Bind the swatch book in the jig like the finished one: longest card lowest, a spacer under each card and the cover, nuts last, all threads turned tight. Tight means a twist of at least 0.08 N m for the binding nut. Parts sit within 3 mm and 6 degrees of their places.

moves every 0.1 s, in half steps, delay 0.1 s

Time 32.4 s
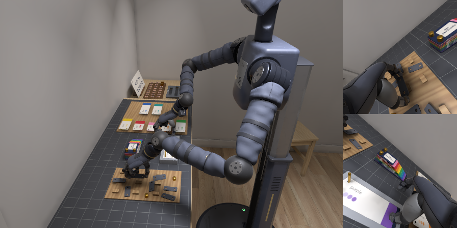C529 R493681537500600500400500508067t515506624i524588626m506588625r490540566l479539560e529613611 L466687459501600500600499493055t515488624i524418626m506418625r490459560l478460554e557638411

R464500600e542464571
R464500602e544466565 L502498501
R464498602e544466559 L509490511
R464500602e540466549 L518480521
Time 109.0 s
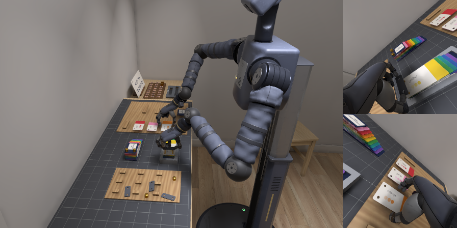C529 R495692579500600500400500507067t515505624i523587625m506588626r490540566l479539559e548598638 L499681499500600500600500492033t516486609i516421609m506457568r490459560l478459555e562650427

hold
L500500500502500501500
hold
hold
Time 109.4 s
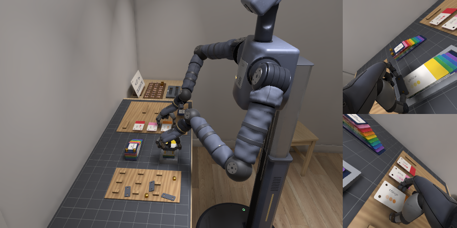C529 R495694579500600500400500507067t515505624i523587625m506588626r490540566l479539559e548599637 L499682499500600500600500492033t516486609i516421609m506457568r490459560l478459555e563650427

Rt500504500i500496500m500496500 L500502500
Rt500505500i500495500m500495500 L500506500498502499500
Rt500505500i500495500m500495500 L500508500
Rt500505500i500496500m500495500 L500508500
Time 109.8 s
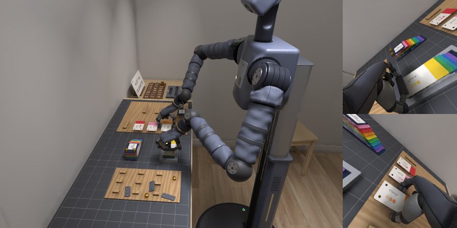C529 R495694579500600500400500507061t515508624i523584625m506585626r490540566l479539559e548599637 L499682499500600500600500492033t516486609i516421609m506457568r490459560l478459555e563650427

Rt500503500i500499500m500498499
Rt500505500i500498500m500498499r500500497l500500498
hold
Ri500497500m500498500r500500497l501500497
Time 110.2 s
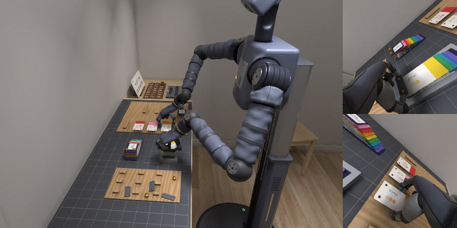C529 R495694579500600500400500507056t515511624i523582625m506582625r490540565l479539559e548599637 L499683499500600500600500492033t516486609i516421609m506457568r490459560l478459555e563650427

Rm500497500r500500497
Rt500505500l500501498
Ri500497500r500501498
R500496500 L500504500
R500490500 L500510500
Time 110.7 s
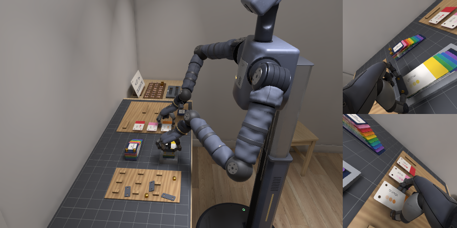C529 R495694579500600500400500507055t515512625i523581625m506582625r490540561l479540555e548599637 L499683499500600500600500492033t516486609i516421609m506457568r490459560l478459555e563650427

R500482500 L500516500
R503476499e500480506 L500518500
R501472498e502482507 L502514501
R500472500e506484508 L500510500
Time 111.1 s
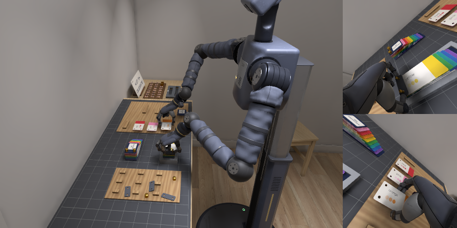C529 R495691579500600500400500507055t515512625i524581625m506582625r490541560l478540555e548597638 L499687499500600500600500492033t516486609i516421609m506457568r490459560l478459555e564650427

R500482500 L500506500
hold
hold
R500500500
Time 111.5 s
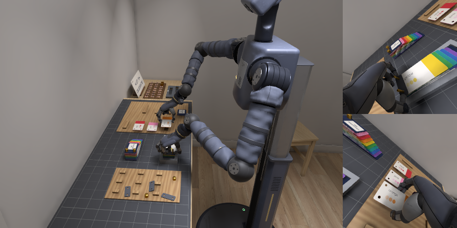C529 R495687579500600500400500507055t515512625i524581625m506582625r490541560l478540555e549595639 L499688499500600500600500492033t516486609i516421609m506457568r490459560l478459555e565651427

Lt500497500i500502500
Lt500499500i500501500
Lt500501501i500499501
Lt499502502i499498503
Rt501505500l501500499 Lt499504505i500496506
Lt500505507i500496507
